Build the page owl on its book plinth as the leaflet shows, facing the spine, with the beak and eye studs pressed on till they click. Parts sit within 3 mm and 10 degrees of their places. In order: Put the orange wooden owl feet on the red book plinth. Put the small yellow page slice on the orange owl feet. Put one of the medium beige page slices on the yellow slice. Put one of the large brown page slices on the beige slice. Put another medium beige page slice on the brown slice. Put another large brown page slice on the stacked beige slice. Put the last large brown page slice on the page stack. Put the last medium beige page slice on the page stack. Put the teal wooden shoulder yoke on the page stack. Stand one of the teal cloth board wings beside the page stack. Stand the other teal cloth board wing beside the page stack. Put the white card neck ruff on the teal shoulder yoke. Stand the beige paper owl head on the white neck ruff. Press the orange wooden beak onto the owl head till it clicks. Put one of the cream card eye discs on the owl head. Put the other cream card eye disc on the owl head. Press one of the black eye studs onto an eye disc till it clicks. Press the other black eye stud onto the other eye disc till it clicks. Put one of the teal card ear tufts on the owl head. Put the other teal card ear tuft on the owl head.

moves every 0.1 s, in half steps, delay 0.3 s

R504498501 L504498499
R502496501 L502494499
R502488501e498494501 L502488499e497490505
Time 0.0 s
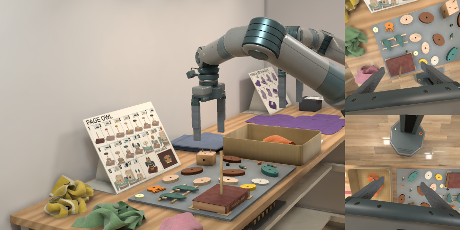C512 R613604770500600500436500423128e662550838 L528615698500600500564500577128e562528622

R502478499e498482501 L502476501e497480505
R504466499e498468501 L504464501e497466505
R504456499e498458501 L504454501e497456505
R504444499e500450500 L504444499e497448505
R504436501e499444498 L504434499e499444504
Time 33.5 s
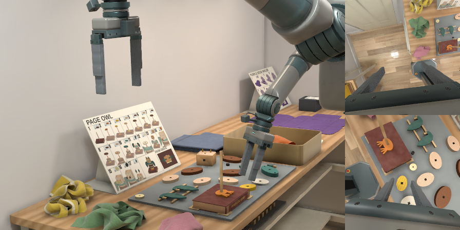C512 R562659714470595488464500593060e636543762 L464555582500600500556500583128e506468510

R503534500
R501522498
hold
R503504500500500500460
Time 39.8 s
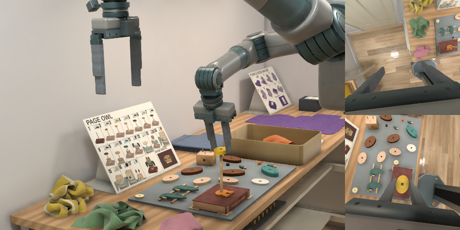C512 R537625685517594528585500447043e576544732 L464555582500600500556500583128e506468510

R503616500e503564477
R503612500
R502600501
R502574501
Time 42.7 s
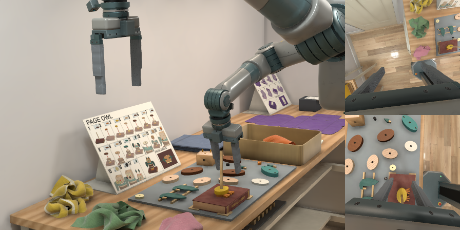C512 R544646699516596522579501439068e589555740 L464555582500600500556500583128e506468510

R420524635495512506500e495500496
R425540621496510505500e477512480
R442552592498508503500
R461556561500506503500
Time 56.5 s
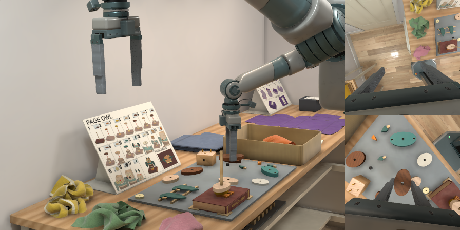C512 R551649747499600501514501401057e632553759 L464555582500600500556500583128e506468510

R470394364498446499500e423458486
R470400364498446499500
R470418364498448499500
R469440366500448500500
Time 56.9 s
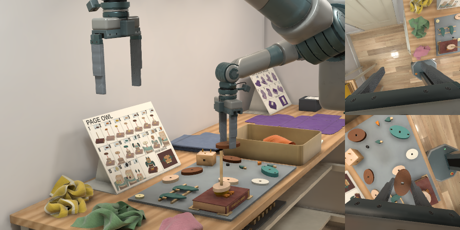C512 R546631724500600500543501410057e623545759 L464555582500600500556500583128e506468510

R471466370500448500500
R474484379500452500500
R480504401498460499500
R486518429497472500500e445510466
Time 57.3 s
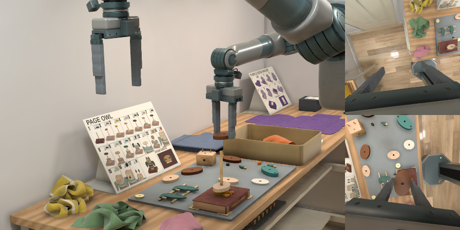C512 R540617701500600501569501428057e608540755 L464555582500600500556500583128e506468510

R495530461499484502500e468518476
R498534483e487520487
R502524494
hold
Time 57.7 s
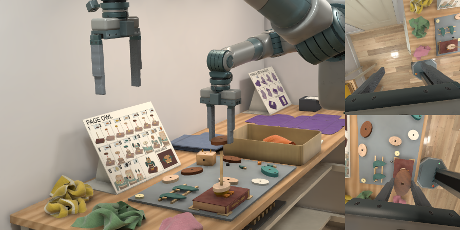C512 R536618685501600500584500446057e594541747 L464555582500600500556500583128e506468510

R504502501
hold
hold
hold
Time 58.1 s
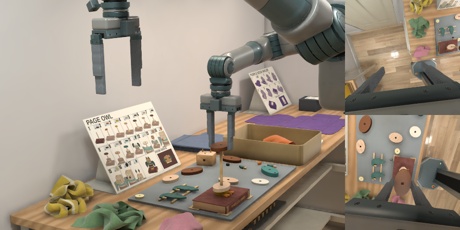C512 R536622684500600500585500447057e593543746 L464555582500600500556500583128e506468510

hold
hold
R503498502
hold
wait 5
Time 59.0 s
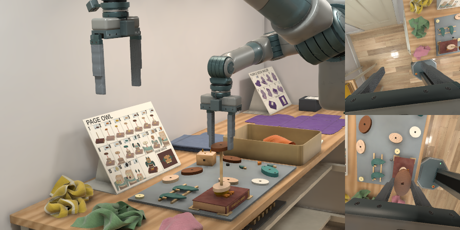C512 R536622684500600500585500447057e593543746 L464555582500600500556500583128e506468510

R503500500
R503506500
R503510500
R503512500
R503512500500500500500
R503512500
R503510500
hold
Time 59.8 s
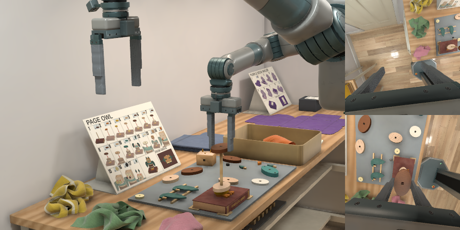C512 R536624684500600500585500447057e593544746 L464555582500600500556500583128e506468510

R503500500500500500500
hold
hold
R503508502
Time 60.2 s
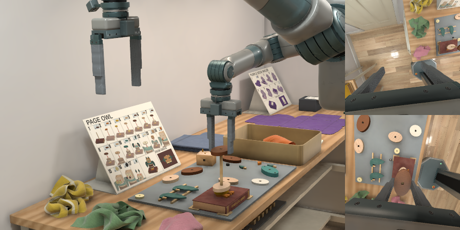C512 R536626684500600500585500447057e593546746 L464555582500600500556500583128e506468510

R503522502
R504550501
R503574500
R503594500
R503600500
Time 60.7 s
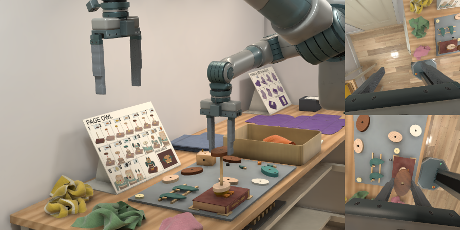C512 R536627684500600500585500447057e593547745 L464555582500600500556500583128e506468510

R503594500
R504582501e501542483
R503558502
R502534501
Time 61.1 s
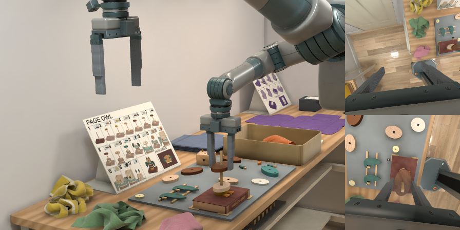C512 R536642684501600500585500447057e594555743 L464555582500600500556500583128e506468510

R502514501
R503504500
hold
hold
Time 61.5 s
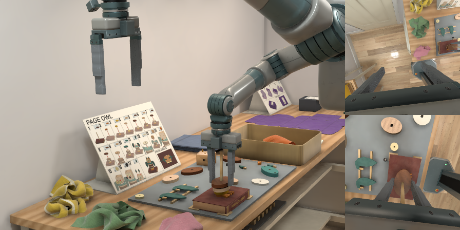C512 R536654684500600500585500447057e594561741 L464555582500600500556500583128e506468510

hold
R503500500500500500510
R503500500500500500508
hold
hold
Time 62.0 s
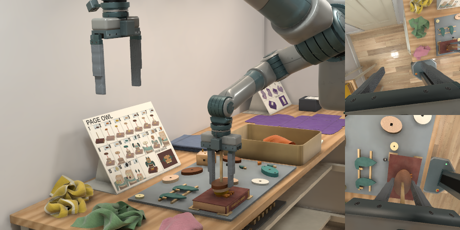C512 R536655684500600500585500447057e594562741 L464555582500600500556500583128e506468510

R503494502
R503482502
R502470501
R503460500
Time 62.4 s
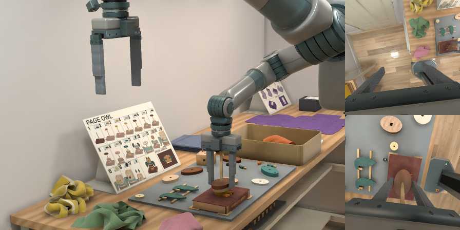C512 R536655684500600500585500447065e594562741 L464555582500600500556500583128e506468510

R503458502500496500500
R505468516500486500500
R510484536500470500500
R519494565500446500500
